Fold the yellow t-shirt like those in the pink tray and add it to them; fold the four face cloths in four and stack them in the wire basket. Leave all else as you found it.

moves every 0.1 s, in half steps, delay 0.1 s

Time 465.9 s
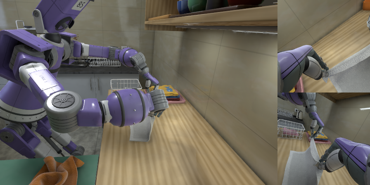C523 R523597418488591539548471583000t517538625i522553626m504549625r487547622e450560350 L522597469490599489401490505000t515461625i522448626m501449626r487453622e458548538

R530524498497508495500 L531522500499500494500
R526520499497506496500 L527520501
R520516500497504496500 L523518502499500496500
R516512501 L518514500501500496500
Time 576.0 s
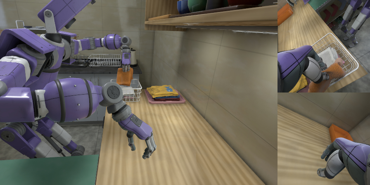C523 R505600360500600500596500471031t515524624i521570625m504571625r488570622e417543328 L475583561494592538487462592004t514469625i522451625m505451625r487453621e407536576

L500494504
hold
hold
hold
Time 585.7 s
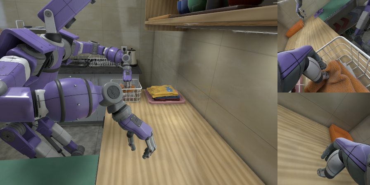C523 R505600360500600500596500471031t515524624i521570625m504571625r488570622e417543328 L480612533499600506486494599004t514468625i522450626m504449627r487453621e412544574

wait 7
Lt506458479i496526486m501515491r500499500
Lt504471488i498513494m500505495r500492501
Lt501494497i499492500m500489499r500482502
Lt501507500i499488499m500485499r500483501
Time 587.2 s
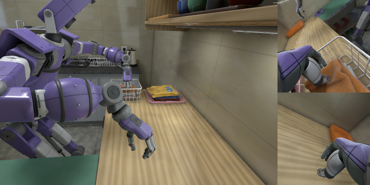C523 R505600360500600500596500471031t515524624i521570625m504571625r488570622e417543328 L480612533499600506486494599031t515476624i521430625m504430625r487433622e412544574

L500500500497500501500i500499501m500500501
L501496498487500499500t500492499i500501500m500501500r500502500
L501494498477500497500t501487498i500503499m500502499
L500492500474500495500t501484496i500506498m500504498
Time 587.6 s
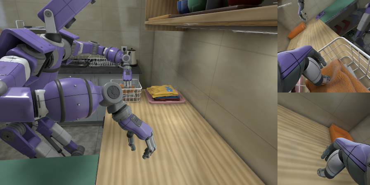C523 R505600360500600500596500471031t515524624i521570625m504571625r488570622e417543328 L480611533500600500486500599027t515472624i521429625m504430625r487432622e412544574

L500492500476500496500t501490497i500504499m500503499r500502500
L500490500479500498500t500499500i500501500m500501500
L499490502484500497500t499505502i500498501
L499496502490500498500t499515503i500497501m500498501r500497500
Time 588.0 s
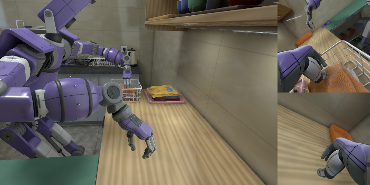C523 R505600360500600500596500471031t515524624i521570625m504571625r488570622e417543328 L480609532502599483486517598013t516461622i521434624m504433624r487434622e410545575

Li500498501m500498501
L500500500
hold
hold
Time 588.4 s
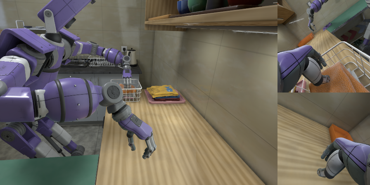C523 R505600360500600500596500471031t515524624i521570625m504571625r488570622e417543328 L480609532503598480486520597029t515475624i521431625m504432625r487431622e410545575

L500494500
L500488500
L499480502
L499474502
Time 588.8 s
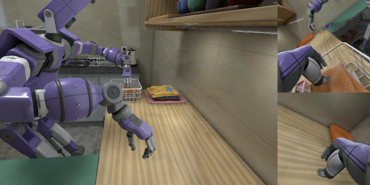C523 R505600360500600500596500471031t515524624i521570625m504571625r488570622e417543328 L480607532503598480486520597029t515475624i521431625m504432625r487431622e409545575

L498470504502500501500
L500466506
L500466506504500502500
L500464506506500500500
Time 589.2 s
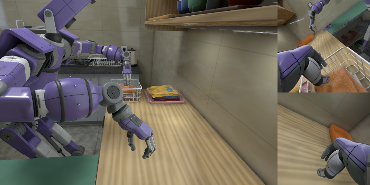C523 R505600360500600500596500471031t515524624i521570625m504571625r488570622e417543328 L480601533503598481486519597029t515475624i521431625m504431625r487431622e408543575

L500466506506500500500
L499466508506500500500
L498468510506500502500
L499468513504500502500
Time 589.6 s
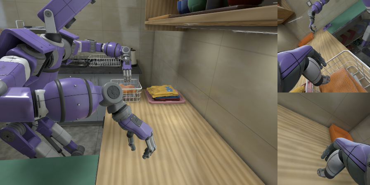C523 R505600360500600500596500471031t515524624i521570625m504571625r488570622e417543328 L479592535502599487486514598029t515475624i521431625m504431625r487431622e407541576

L499470513504500502500
L498474510504500500500
L499480508504500500500
L500486506
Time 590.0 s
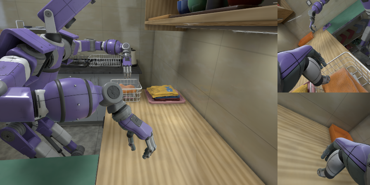C523 R505600360500600500596500471031t515524624i521570625m504571625r488570622e417543328 L479587537502599489486511598029t515475624i521431625m504431625r487431622e406540576

L501492503502500501500
L500498500
hold
hold
L499500502500496500500
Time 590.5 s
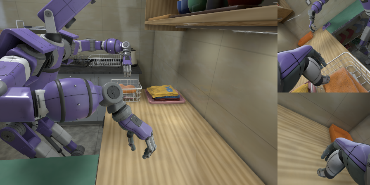C523 R505600360500600500596500471031t515524624i521570625m504571625r488570622e417543328 L479586538501600490486510599029t515475624i521431625m504431625r487431622e406539576

L499500502500492500500
L497502501502488501500
L497502503504486502500
L496502505503482503500
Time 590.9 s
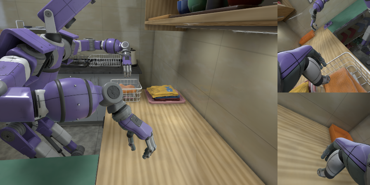C523 R505600360500600500596500471031t515524624i521570625m504571625r488570622e417543328 L479586538502600491481509598029t515475624i521431625m504431625r487431622e405539576

L497504503503480503500
L494504504504476502500
L494506504504474502500
L493506506504472502500
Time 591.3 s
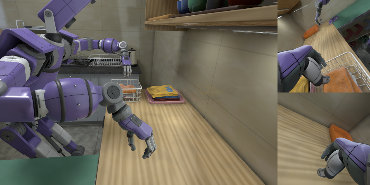C523 R505600360500600500596500471031t515524624i521570625m504571625r488570622e417543328 L478587539501600494466506594029t515475624i521431625m504431625r487431622e400537577

L493508506506470502500
L493508506506468502500
L491508505505468504500
L491510505505468504500
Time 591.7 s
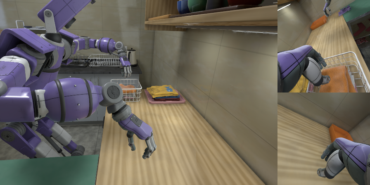C523 R505600360500600500596500471031t515524624i521570625m504571625r488570622e417543328 L476589541500600498444501583029t515475624i521431625m504431625r487431622e393535577

L493510506506470502500
L493510506506470502500
L493510506504468502500e478498501
L493512506503468503500e480500500
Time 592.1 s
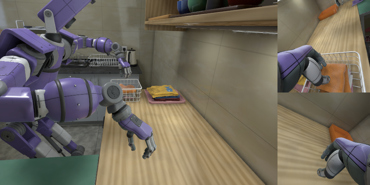C523 R505600360500600500596500471031t515524624i521570625m504571625r488570622e417543328 L475591542497600501426497567029t515475624i521431625m504431625r487431622e388533577

L493510506505468504500e487500501
L492510508505468504500
L490514509502468505500
L490516509501468507500
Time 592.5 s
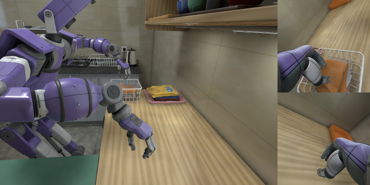C523 R505600360500600500596500471031t515524624i521570625m504571625r488570622e417543328 L473593543495600503414494551029t515475624i521431625m504431625r487431622e386533577

L490514509502468505500
L490514509502468505500
L490516509500468504500
L490518509500468504500
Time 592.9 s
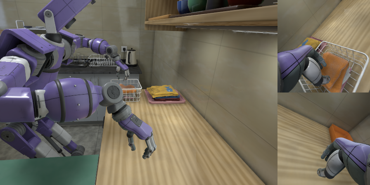C523 R505600360500600500596500471031t515524624i521570625m504571625r488570622e417543328 L470597545489599502404489526029t515475624i521431625m504431625r487431622e384532577

L491520507502470505500
L493520506501472507500
L497520503502472505500
L498522504500478504500
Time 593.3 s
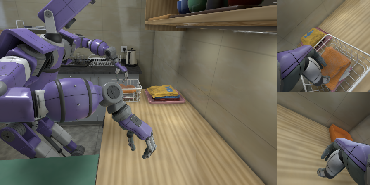C523 R505600360500600500596500471031t515524624i521570625m504571625r488570622e417543328 L469600547485599500401485507029t515475624i521431625m504431625r487431622e384532577

L499524502501484503500
L500526500
L500524500
L500522500
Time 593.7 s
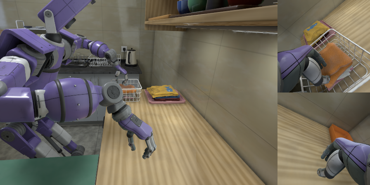C523 R505600360500600500596500471031t515524624i521570625m504571625r488570622e417543328 L468606547483599499402483494029t515475624i521431625m504431625r487431622e387534577

L500518500
L500508500500500500500
hold
hold
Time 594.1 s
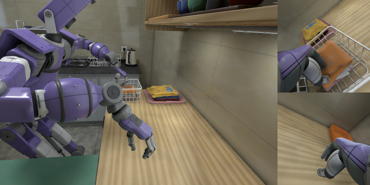C523 R505600360500600500596500471031t515524624i521570625m504571625r488570622e417543328 L468609547483599499402483494029t515475624i521431625m504431625r487431622e387534577

L500504500
L500508500
L500512500
L500514500
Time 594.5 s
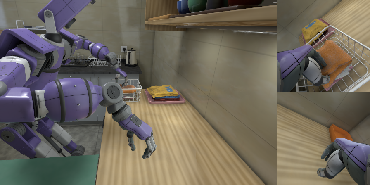C523 R505600360500600500596500471031t515524624i521570625m504571625r488570622e417543328 L468610547483599499402483494029t515475624i521431625m504431625r487431622e388534577

L500514500
L500514500
L500512500
L500510500
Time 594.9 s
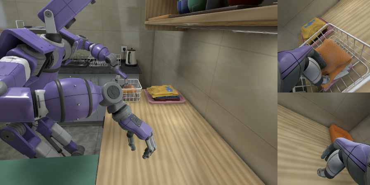C523 R505600360500600500596500471031t515524624i521570625m504571625r488570622e417543328 L468613547483599499402483494029t515475624i521431625m504432625r487431622e389535577

hold
Lm500499500
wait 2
L502502501t500496500i500504500m500504500r500506500
L504502502499500497500
L504502500500500496500t500496500i500504500m500504500r500506500
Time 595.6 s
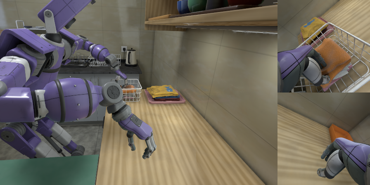C523 R505600360500600500596500471031t515524624i521570625m504571625r488570622e417543328 L468614547483599499402483494027t515475624i521432625m504432625r487433622e389535577

L504502502t500497500i500504500m500504500r500506500
L504502502501500498500t500497500i500504500m500504500r500506500
L504502500501500498500t500497500i500504500m500504500r500506500
L504504500500500496500t500497500i500504500m500504500r500506499
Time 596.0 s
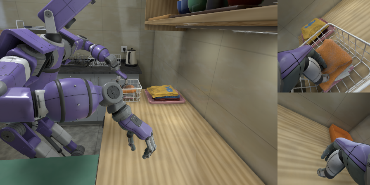C523 R505600360500600500596500471031t515524624i521570625m504571625r488570622e417543328 L469614547486599499401486494017t515470624i521438625m504438625r487441622e389535577

L504504500t500496500i500504500m500504500r500506499
L504502502502500496500t500496500i500505500m500504500r500506500
L504502502t500496500i500505500m500504500r501505500
Lt500495500i500505500m500504500r501505500
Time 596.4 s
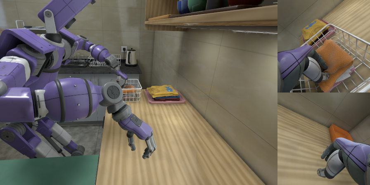C523 R505600360500600500596500471031t515524624i521570625m504571625r488570622e417543328 L471614547489599500401489494007t515466624i521444625m504444625r487449622e389536577

L502500501t500495500i500505500m500504500
Lt500494500i500506500m500504501
Lt500493500i500506499m500505500
L500502500i500506498m500506499
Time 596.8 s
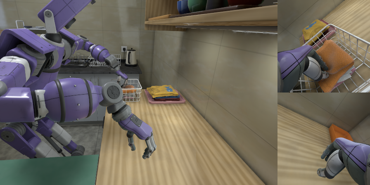C523 R505600360500600500596500471031t515524624i521570625m504571625r488570622e417543328 L471614547489599500401489494002t514464625i521447626m504447626r488452622e389536577

Lt501486496i499508497m500504498
Lt504470487i498517492m501509495
Lt506457476i497525487m502513492
Lt507454474i497527486m502514492
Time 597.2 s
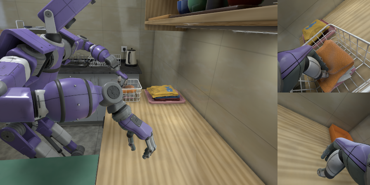C523 R505600360500600500596500471031t515524624i521570625m504571625r488570622e417543328 L471614547489599500401489494000t514463626i521449626m503449626r488453622e389536577

hold
hold
Li496527485
L500500500498498499500
L500498500
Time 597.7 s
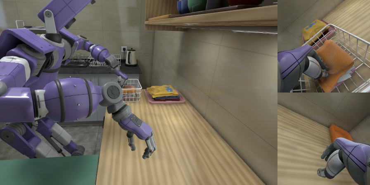C523 R505600360500600500596500471031t515524624i521570625m504571625r488570622e417543328 L471614547489599500401489494000t514461625i522449626m502451625r488453622e389536577

L500494500
L500490500501498498500
L498488499
L498488499500496500500
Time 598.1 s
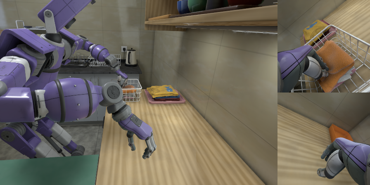C523 R505600360500600500596500471031t515524624i521570625m504571625r488570622e417543328 L471613547490599499401490493000t514461625i522449626m502451625r488453622e388535577

L496488500500494500500
L493490501501490498500
L489494500502488496500
L487498501501486498500
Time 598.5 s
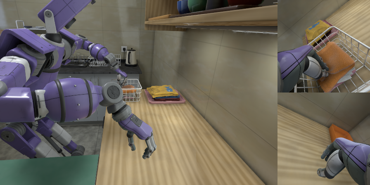C523 R505600360500600500596500471031t515524624i521570625m504571625r488570622e417543328 L470611547490600499401490488000t514461625i522449626m502451625r488453622e387534577

L486498503499486497500
L486500503500486496500
L487502501502488496500
L488504502501488498500
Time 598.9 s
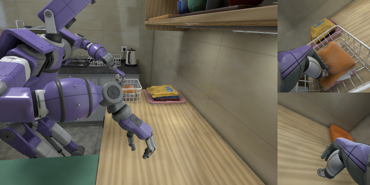C523 R505600360500600500596500471031t515524624i521570625m504571625r488570622e417543328 L467610548493600498403493478000t514461625i522449626m502451625r488453622e385533577

L490504502501490498500
L493504501501494498500
L496504500501496498500
hold
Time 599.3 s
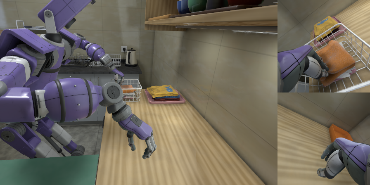C523 R505600360500600500596500471031t515524624i521570625m504571625r488570622e417543328 L465611548495600499404495471000t514461625i522449626m502451625r488453622e383532577

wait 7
Lt507457475i496526486
L502502501499500502500t504470485i497516492m502505496r499495500
L504502502498500504500t502495496i499497499m501492500r499488501
Lt501512499i499487500m501486500r500481500
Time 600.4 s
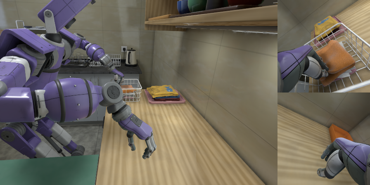C523 R505600360500600500596500471031t515524624i521570625m504571625r488570622e417543328 L465611548495600498405495470000t514461625i522449626m502450625r488452622e384533577

L503498499499500502500t501515500i499484499m501485500
L503498499499500502500t501516501i498484499m502486500r500490500
L502498501t500506500i499493499m501494500r500496500
Lt500501500i500499500
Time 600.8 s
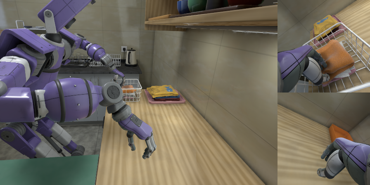C523 R505600360500600500596500471031t515524624i521570625m504571625r488570622e417543328 L466611548493600498405492471026t515474624i521433625m504434625r488433622e385533577

hold
Li500501501
Lt500499500
L502496501
L502488501499500502500
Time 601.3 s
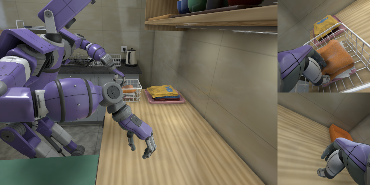C523 R505600360500600500596500471031t515524624i521570625m504571625r488570622e417543328 L466611548493600498405492471028t515474624i521432625m504432625r488432622e385533577

L503478499499502502500
L503470499499502502500
L505460498499506502500e492502499
L506452496499512502500
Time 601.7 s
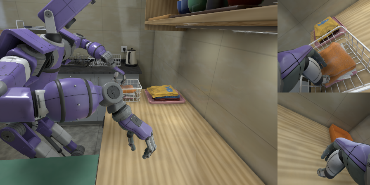C523 R505600360500600500596500471031t515524624i521570625m504571625r488570622e417543328 L466606548491600497405491472027t515474624i521432626m504432625r488432622e384532577

L509450493500516500500
L511450489501518498500
L515454485501520498500
L516458477501524498500
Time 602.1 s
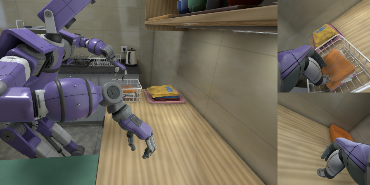C523 R505600360500600500596500471031t515524624i521570625m504571625r488570622e417543328 L468595546492600499402492483027t515474624i521432626m504432625r488432622e382532577

L520464469501528498500
L518472462499528497500
L518476458499528497500
L518482453499526497500
